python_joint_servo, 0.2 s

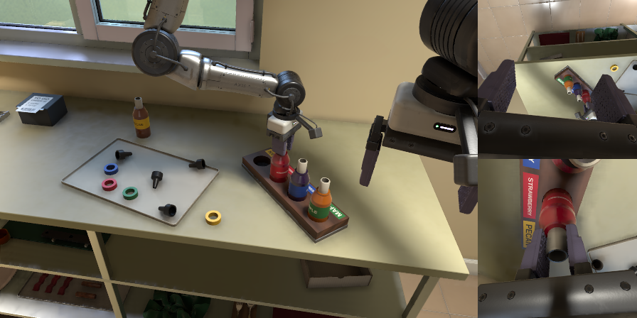R joints 25 18 -119 106 14 -79 -140, 48 -35 147, 0 0 -100, 97 -25 0, 23. L joints 54 46 -62 109 67 -98 55, 483 234 457, 0 0 -100, 0 -100 0, 94. Torso joints 691. Base. Camera 849 169 718, -74 -31 -60, -40 92 2
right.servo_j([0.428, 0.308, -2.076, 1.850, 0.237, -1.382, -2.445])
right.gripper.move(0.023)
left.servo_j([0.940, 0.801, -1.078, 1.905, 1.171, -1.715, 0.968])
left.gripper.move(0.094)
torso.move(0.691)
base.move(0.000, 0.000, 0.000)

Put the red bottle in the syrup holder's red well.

right.servo_j([0.426, 0.306, -2.077, 1.839, 0.236, -1.372, -2.446])
right.gripper.move(0.018)
